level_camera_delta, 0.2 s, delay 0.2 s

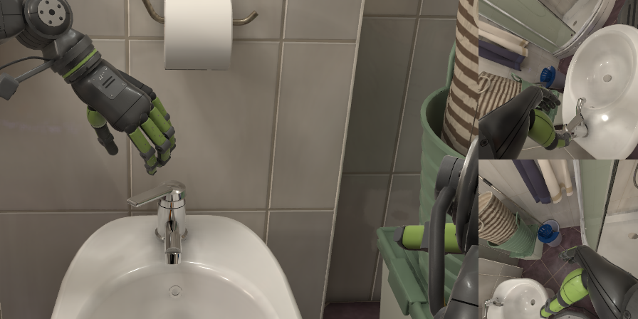R 178 308 415, -27 60 76, 91 42 -1, 96, tips 15 -12 123, 21 106 124, 4 106 125, -13 107 122, -28 104 102. L -122 550 980, 19 94 29, -83 0 56, 60, tips 15 -10 124, 21 -84 125, 4 -84 125, -12 -85 122, -27 -86 109. Camera 1120, 3 49 87, 100 -5 0

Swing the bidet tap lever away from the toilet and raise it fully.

R500500500500500500500 L501513499500500500476t500487500i500513500m500513500r500513500l500512500
